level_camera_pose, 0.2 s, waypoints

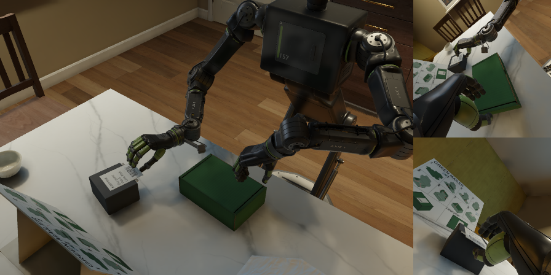R -211 877 918, -63 59 -50, -46 -81 -37, 30, tips 15 24 124, 21 70 125, 4 70 125, -12 71 122, -27 72 109. L 142 802 801, 6 100 -3, 88 -7 -48, 42, tips 15 -18 124, 21 -75 126, 4 -75 126, -12 -75 122, -27 -77 109. Base. Camera 1713, 0 64 77, 100 -1 0
R447719479437559450454419463030t500500500i500500500m500500500r500500500l500500500 L535701450506600497588493452042t500500500i500500500m500500500r500500500l500500500 B500500500

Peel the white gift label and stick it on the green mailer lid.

R446719478437559450454419463022t500505500i500497500m500496500r500495500l500495500 L535701450506600497588493452041t500500499l500501500
